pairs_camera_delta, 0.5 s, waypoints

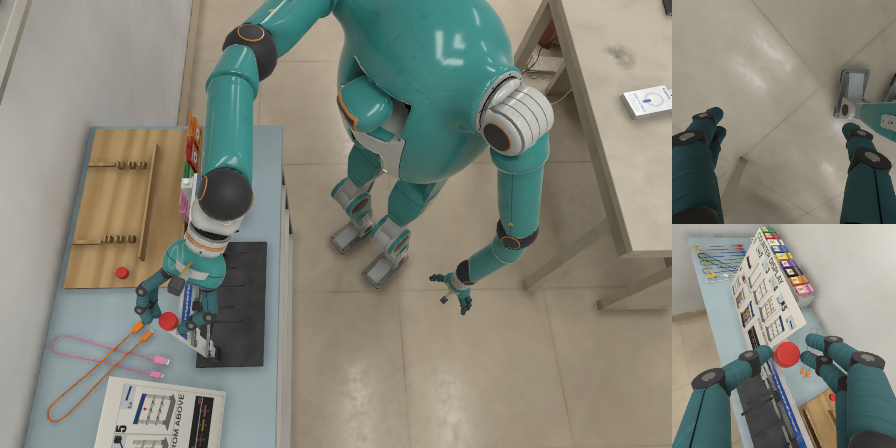R -255 149 747, -45 81 38, -89 -44 -13, 34, tips 0 -22 144, 12 31 146, -12 26 149. L 378 234 1615, -3 40 92, -69 -67 27, 126, tips 0 75 145, 12 -74 147, -12 -74 147. Base. Camera 1916, 3 -40 -92

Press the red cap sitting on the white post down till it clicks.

R: position x=+0 y=-3 z=-8 grip=+6 thumb thumb_x=+0 thumb_y=-5 thumb_z=+1 index index_x=+0 index_y=+0 index_z=+0 middle middle_x=+0 middle_y=+2 middle_z=-2 | L: position x=+0 y=+0 z=+0 | base forward=+0 left=+0 turn_left=+0.0
